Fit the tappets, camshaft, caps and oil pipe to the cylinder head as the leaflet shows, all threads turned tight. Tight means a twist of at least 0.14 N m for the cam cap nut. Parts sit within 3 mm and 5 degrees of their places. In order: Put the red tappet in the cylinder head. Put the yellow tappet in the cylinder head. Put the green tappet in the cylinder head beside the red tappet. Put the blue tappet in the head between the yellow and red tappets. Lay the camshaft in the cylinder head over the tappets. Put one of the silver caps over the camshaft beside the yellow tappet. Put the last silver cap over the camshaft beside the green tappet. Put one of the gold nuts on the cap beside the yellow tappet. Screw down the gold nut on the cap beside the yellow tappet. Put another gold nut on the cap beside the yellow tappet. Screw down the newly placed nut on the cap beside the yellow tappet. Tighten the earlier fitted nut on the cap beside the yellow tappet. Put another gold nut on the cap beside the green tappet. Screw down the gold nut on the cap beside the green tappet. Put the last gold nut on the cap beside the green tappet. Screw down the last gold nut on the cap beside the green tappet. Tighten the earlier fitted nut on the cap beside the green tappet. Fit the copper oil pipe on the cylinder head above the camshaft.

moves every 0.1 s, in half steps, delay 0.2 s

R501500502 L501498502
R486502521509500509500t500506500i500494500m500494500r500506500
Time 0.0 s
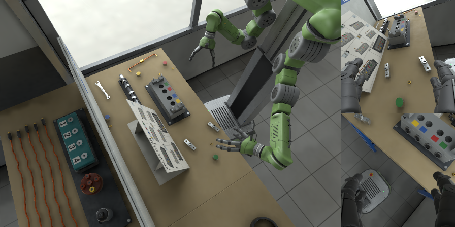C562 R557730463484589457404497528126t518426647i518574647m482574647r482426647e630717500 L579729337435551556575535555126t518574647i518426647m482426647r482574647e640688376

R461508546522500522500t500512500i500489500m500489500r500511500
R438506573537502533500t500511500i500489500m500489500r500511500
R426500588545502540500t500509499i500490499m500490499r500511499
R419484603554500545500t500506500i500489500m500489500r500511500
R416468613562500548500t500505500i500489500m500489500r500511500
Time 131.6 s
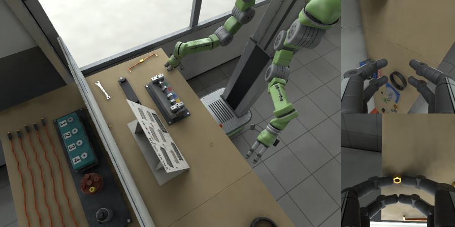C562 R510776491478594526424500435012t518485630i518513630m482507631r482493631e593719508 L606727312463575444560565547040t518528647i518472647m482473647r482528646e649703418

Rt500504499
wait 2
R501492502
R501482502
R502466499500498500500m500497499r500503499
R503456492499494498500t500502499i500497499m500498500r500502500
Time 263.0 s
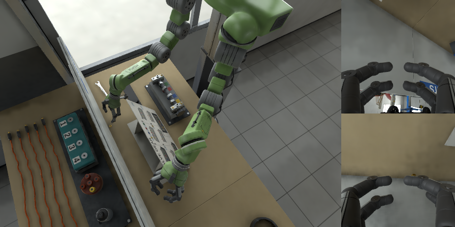C562 R416762386465590474561500421018t519483631i518517630m482562640r482483631e492708459 L498694268462575445586507450017t519517631i518483631m482484630r482517631e550686363

R497516495m500505500
R495514494m500505500
R496514496m500505500
R499510498m500505500
Rm500505500
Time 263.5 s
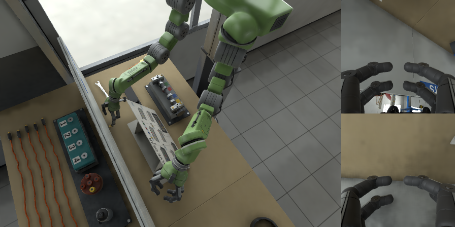C562 R415767383465590474561500421018t519483631i518517630m482570640r482483631e490708456 L498694268462575445586507450017t519517631i518483631m482484630r482517631e550686363

Rm500505500
Rm500505500
R500498504500502500500m500505499
R494502510504506498500m500505499
R489506519508510498500m500505499
R487508522510510497500m500505499
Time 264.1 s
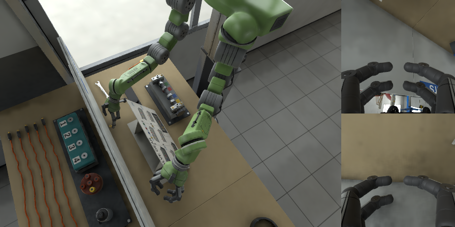C562 R415767383465590474560500420018t519483631i518517630m482578640r482483631e490708456 L498694268462575445586507450017t519517631i518483631m482484630r482517631e550686363

R487508522510512497500m500505499
R487506522510512497500m500505498
R489508523508510498500m500505498
R494504514505506497500m500505498
R499502507502504499500m500505498
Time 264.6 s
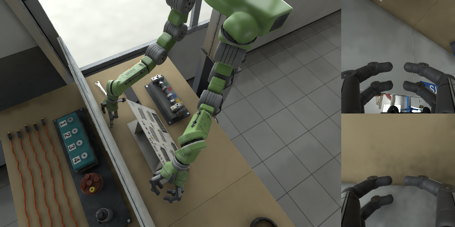C562 R411770388465592485553506415018t519483631i518517630m482586638r482483631e487706454 L498695268462575445586507450017t519517631i518483631m482484630r482517631e550686363

Rm500504498
Rm500504498
Rm500495504
Rm500493505
Rm500491506
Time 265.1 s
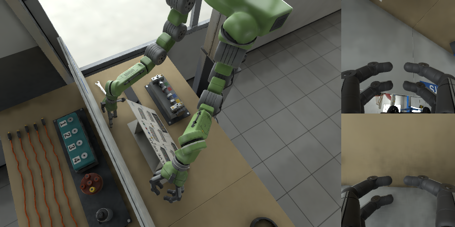C562 R411770390465593488550507414018t519483631i518517630m482593635r482483631e486705453 L498694268462575445586507450017t519517631i518483631m482484630r482517631e550686363

Rm500491506
Rm500491505
Rm500492505
hold
hold
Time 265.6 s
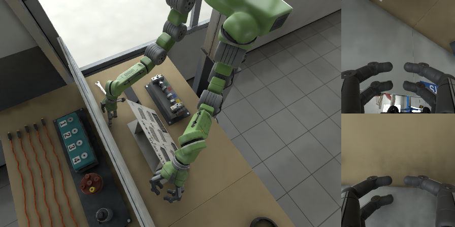C562 R411770390465593488550507414018t519483631i518517630m482580643r482483631e486705453 L498694268462575445586507450017t519517631i518483631m482484630r482517631e550686363

hold
Rm500499500
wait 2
R499504503
R499508503
R500512504
R502512504
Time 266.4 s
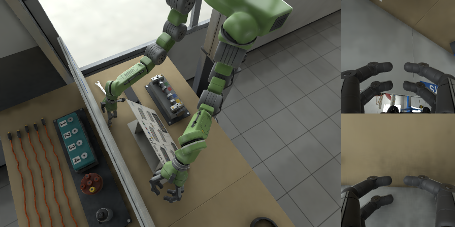C562 R410771390465593488550507414018t519483631i518517630m482576646r482483631e486705453 L498694268462575445586507450017t519517631i518483631m482484630r482517631e550686363

hold
hold
hold
R503500510m500499501
R504500518
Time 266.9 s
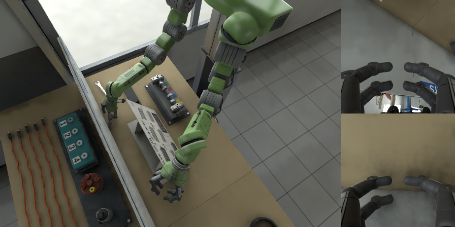C562 R410773390465593488550507414018t519483631i518517630m482577645r482483631e486706453 L498694268462575445586507450017t519517631i518483631m482484630r482517631e550686363

R507500528m500498501
R507500537m500496501
R508500543m500495501
R509500545
R511500544
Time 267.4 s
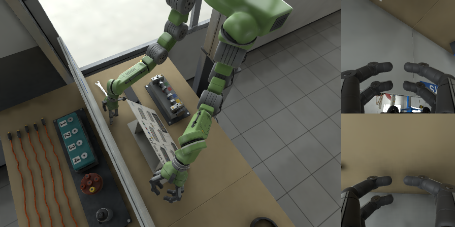C562 R412773395465593487550507414018t519483631i518517630m482577646r482483631e488708457 L498694268462575445586507450017t519517631i518483631m482484630r482517631e550686363

R510500542m500499501
R510500542m500501501
R510500542m500500501
R510500542m500501500
R508496538
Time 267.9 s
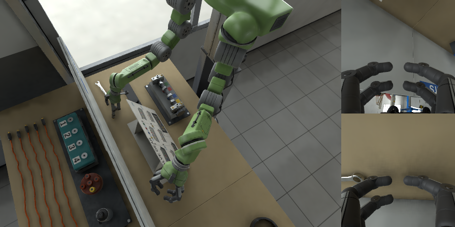C562 R414773405465593487550507414018t519483631i518517630m482576646r482483631e493711465 L498694268462575445586507450017t519517631i518483631m482484630r482517631e550686363

R506486526m500499500
R503474505500498500500
R505470475499492498500
R507472447497486495500
R510474430496482493500m500501500
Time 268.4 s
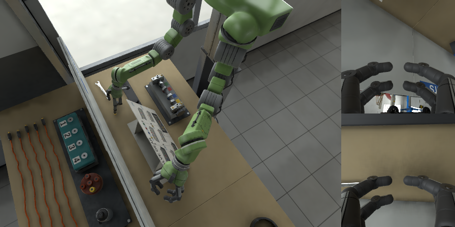C562 R415770412466593487551507414018t519483631i518517630m482575646r482483631e496711468 L498694268462575445586507450017t519517631i518483631m482484630r482517631e550686363

R512478425495482494500
R511480437496484496500
R508484454496488496500
R505490475496492497500
hold
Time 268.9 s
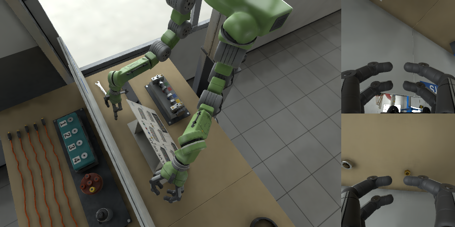C562 R418765396472594480562502422018t519483631i518517630m482577646r482483631e492707461 L498695268462575445586507450017t519517631i518483631m482484630r482517631e550686363

hold
hold
R499498503500504500500t500497500i500503500m500492501r500497500
R500498500500508500500m500486501
R500498500500510500500m500487500r500497500
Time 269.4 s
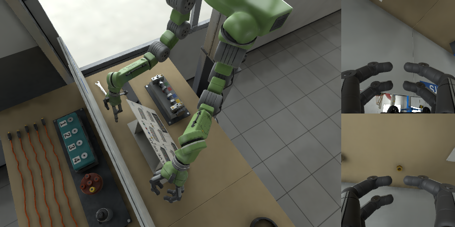C562 R419764392474594478565500424018t519483631i518517630m482576646r482483631e491707460 L498694268462575445586507450017t519517631i518483631m482484630r482517631e550686363

R500500500500510500500m500490499
R500500500498510501500m500490499
R500500500498508501500m500489500
R501498502500508500500m500488500
R500498500500510500500m500488498
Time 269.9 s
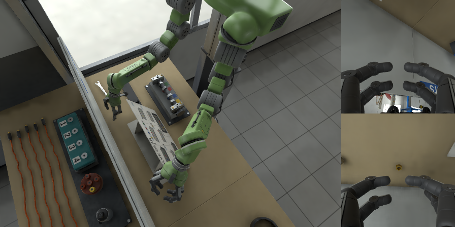C562 R418764392472594480558500419023t519480631i518519630m482558647r482480631e491706459 L498695268462575445586507450017t519517631i518483631m482484630r482517631e550686363

R500498500500510500500t500496500m500488494
R500498500500508500500t500495500m500487488
R500498500m500487486
Rt500497500m500489490
Rm500490495
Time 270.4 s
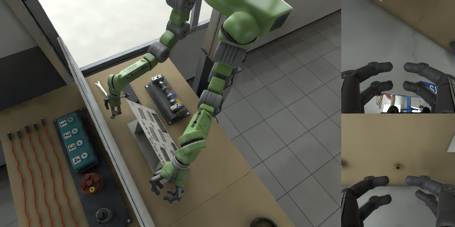C562 R418764391471594483552500414027t519477631i518520630m482539641r482480631e490706458 L498695268462575445586507450017t519517631i518483631m482484630r482517631e550686363

Rm500490498
Rm500494499
Rm500495500
R501502502t500504499i500496499m500497499r500504499
R498518501t500504500i500501500m500498500r500499500
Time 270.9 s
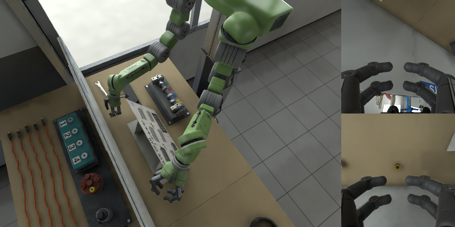C562 R418764391471594483551500414029t519474631i518520630m482523631r482480631e490706458 L498694268462575445586507450017t519517631i518483631m482484630r482517631e550686363

R496534500t500504499i500498499m500497499r500503499
R494546501t500506498i500493497m500491497r500507497
R495546498t500501500i500499500m500499500r500501500
R496538500t500501501i500503501m500502501r500497501
R497524499
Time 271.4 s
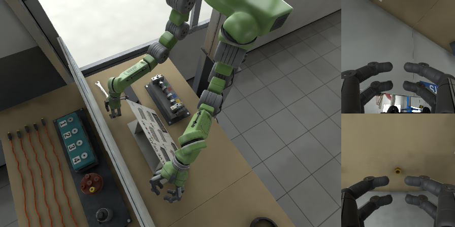C562 R417770390471594483551500414022t519479630i518517629m482518630r482483630e489707457 L498694268462575445586507450017t519517631i518483631m482484630r482517631e550686363

R499512503
hold
hold
Ri500501501
Rt500503501i500498501m500497500r500503500 L499498503
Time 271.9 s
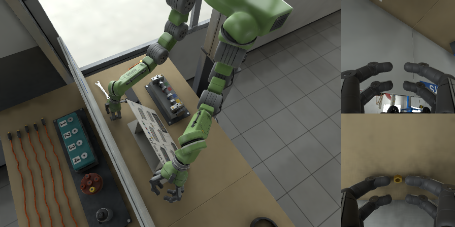C562 R416776390471594483551500414023t519481630i518519630m482520630r482481630e488707456 L498694268462575445586507450017t519517631i518483631m482484630r482517631e550686363

Rt500505500i500496500m500495500r500505500
hold
Rt500503500i500495500m500495500r500505500
Rt500502501i500496501m500495500r500505500
Rt500502501i500496501m500495500r500505500
Rt500503501i500496501m500495500r500505500
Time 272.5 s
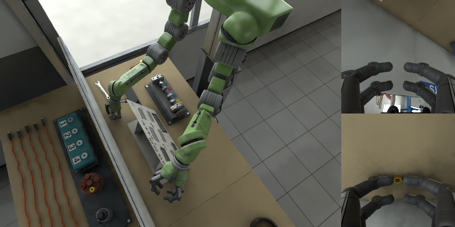C562 R416776390471594483551500414014t519485630i518515630m482515630r482485630e488707456 L498694268462575445586507450017t519517631i518483631m482484630r482517631e550686363

Rt500498500i500501500m500495500r500505500
Ri500501500m500495500r500505500
Rm500495500r500505500
Rt500502500i500498500m500499499r500501499
Rt500505499i500494498m500496497r500504497
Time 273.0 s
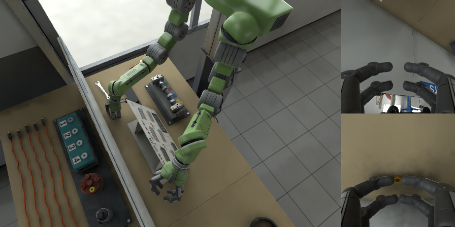C562 R416776390471594483551500414011t519486630i518513630m482508631r482492631e488707456 L498694268462575445586507450017t519517631i518483631m482484630r482517631e550686363

hold
Ri500494498
Rm500496498r500504498
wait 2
R501492502
R501484502
R501470502i500495498m500497499
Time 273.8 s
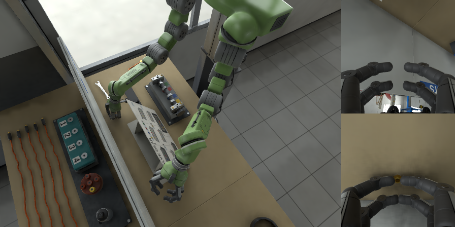C562 R416776390471594483551500414008t519488630i518512630m482506630r482494630e488707456 L498694268462575445586507450017t519517631i518483631m482484630r482517631e550686363

R503458505500498500500t500502499i500497498m500498499r500502499
R504438513500488500500
R507422523502476499500
R509408531501466497500i500497499
R509402536501460497500
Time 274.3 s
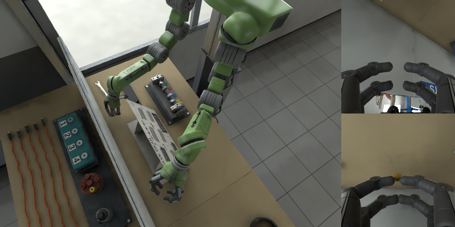C562 R417765391471594481556500417007t519488630i518511630m482507630r482494630e489706457 L498695268462575445586507450017t519517631i518483631m482484630r482517631e550686363

R508400538501458497500
R508400538502456499500t500504499i500495498m500496499r500504499
R509404536500460500500m500496498r500504498
R509414531498464501500t500504498i500494497m500495498r500505498
R508434525500472500500
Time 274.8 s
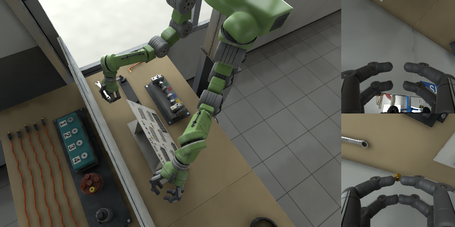C562 R419740400480594473581501442007t519488631i518511631m482506630r482494630e490701463 L498694268462575445586507450017t519517631i518483631m482484630r482517631e550686363

R505454520500480500500e488486504
R504476512499488498500e491494500
Rt500503498i500495497m500497498r500503498e494498501
Ri500495498
hold
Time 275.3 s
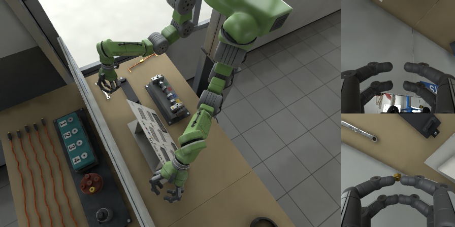C562 R421728404485594469591500458007t519488631i518511631m482506630r482494630e489697465 L498694268462575445586507450017t519517631i518483631m482484630r482517631e550686363

hold
Rm500497499 B494500500
B485500500
B473500500
B462500500
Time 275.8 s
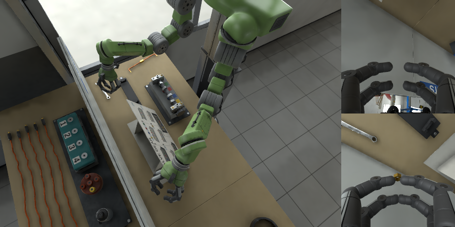C562 R422728405486594469591500458007t519488631i518511631m482507630r482494630e491697467 L499695268462575446586507450017t519517631i518483631m482484630r482517631e552686364

B452500500
B444500501
B437500501
B433500501
R498500501 B431500500
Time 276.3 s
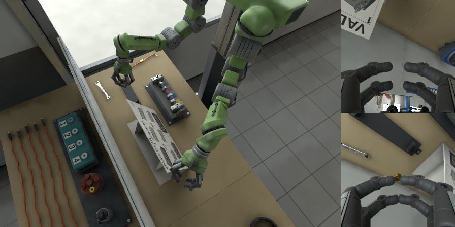C562 R445727418486594469591500459007t519488631i518511631m482507630r482494630e513697479 L522694282462575445586507450017t519517631i518483631m482484630r482517631e574686377

B430500500
B431499500
B434499501
B439500501
B446500500
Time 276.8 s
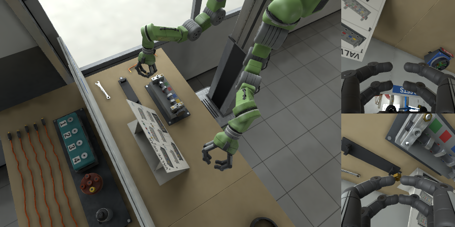C562 R473728434486594469591500459007t519488631i518511631m482507630r482494630e537697493 L550694298462575445586508450017t519517631i518483631m482484630r482517631e599686391

B455500500
B465500500
B475500500
B486500500
hold
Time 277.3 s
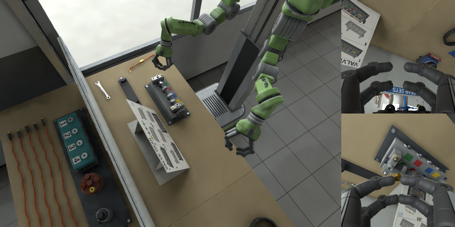C562 R494727446486594469591500459007t519488631i518511631m482507631r482494630e560697506 L572694310462574445586508450017t519517631i518483631m482484630r482517631e622686404

hold
hold
hold
hold
hold
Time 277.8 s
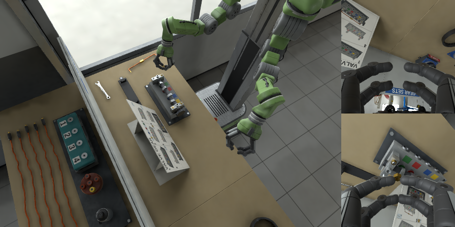C562 R495728446486594469591500459007t519488631i518511631m482507630r482494630e563697508 L572695310462575445586507450017t519517631i518483631m482484630r482517631e625686406

R487506495
R465520484500502500500
R444534472
R432540467500504500500
R437540469
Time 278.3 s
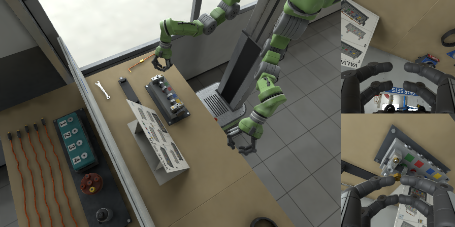C562 R490731444486594469591500458007t519488631i518511631m482507630r482494630e558696505 L573694311462575445586507450017t519517631i518483631m482484630r482517631e625686406

R450536476i500494496m500496498 L502498504
R474532488r500504498
R490526498i500493495m500495497
R500516504i500494497m500496498
Rt500503499i500496498m500497499r500503499
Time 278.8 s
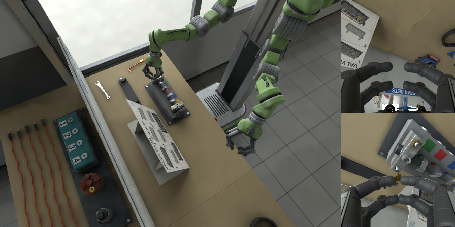C562 R479740438486594469590499457007t519488631i518511631m482506630r482494630e550695500 L573695311462575445586507450017t519517631i518483631m482484630r482517631e625686406

hold
hold
Rt500503498m500497498
hold
R501498502
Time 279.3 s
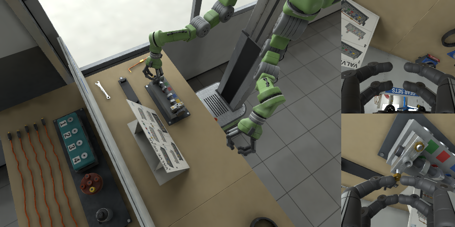C562 R479742438485594469590500457007t519488631i518511631m482506631r482494631e551696500 L573695311462575445586507450017t519517631i518483631m482484630r482517631e625686406

hold
hold
hold
R503502501
R502506499
R502508499
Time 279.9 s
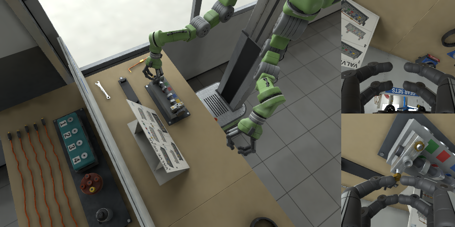C562 R479742438485594469590500457007t519488631i518511631m482506630r482494631e551696500 L573695311462575445586507450017t519517631i518483631m482484630r482517631e625686406

R501506502
R502506504
R502506504
R501506502
R501506502500504500500
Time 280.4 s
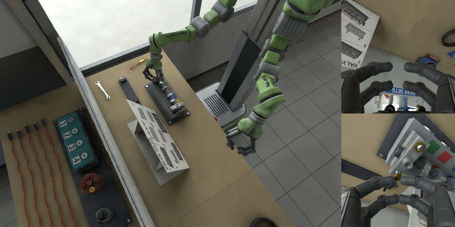C562 R479744437485594469590500457007t519488631i518511631m482506630r482494631e551697500 L573695311462575445586507450017t519517631i518483631m482484630r482517631e625686406

R499502503500514500500
R500502504500526500500
R498502505498532501500
R498502505498534501500t500504498i500495498r500504498
R498502505500534500500m500496498
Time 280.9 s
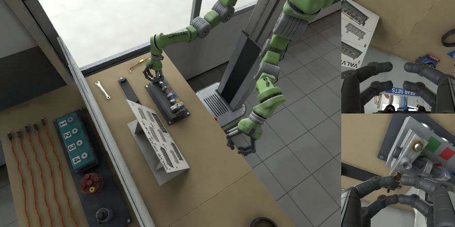C562 R478745437482594471584500446007t519488631i518511631m482506630r482494631e552697500 L573695311462575445586507450017t519517631i518483631m482484630r482517631e625686406

R498502505500534500500i500494497m500495497r500505497
R498502505500534500500
R498502505500534500500
R500502504500534500500
R500502504500532500500
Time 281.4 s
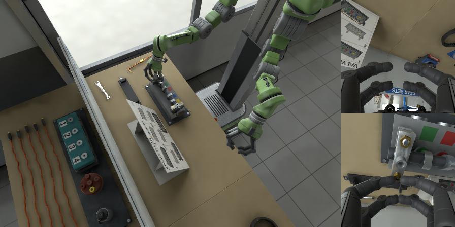C562 R477745438474594478565500424007t519488631i518511631m482506630r482494630e554697500 L573695311462575445586507450017t519517631i518483631m482484630r482517631e625686406

R500502504500520500500
hold
hold
Rt500503498i500495498m500496498r500504498
Rt500501499i500498499m500499499r500501499
Rt500499500i500501500m500501500r500499500
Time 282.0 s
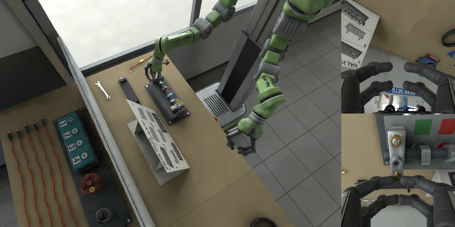C562 R477745439470594483550500414007t519488631i518511631m482507630r482494630e554697498 L573695311462575445586507450017t519517631i518483631m482484630r482517631e625686406

Ri500502500m500501500r500499500
Rt500498500i500503500m500502500r500498500
Rt500497500i500503500m500503500r500497500
R501498502498502501500t500493500i500506500m500507500r500493500
Rt500495500i500504500m500508500r500491500
Rt500499500i500502500
Rm500504500
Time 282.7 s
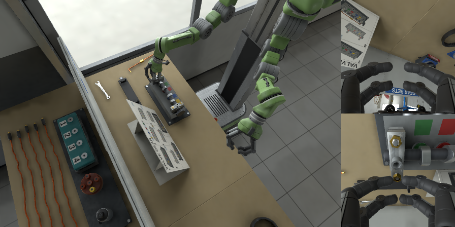C562 R477745439470594483550500413015t519484631i518515631m482510630r482490631e555697498 L573695311462575445586507450017t519517631i518483631m482484630r482517631e625686406

hold
hold
hold
R508500507
R512502512
R510502515
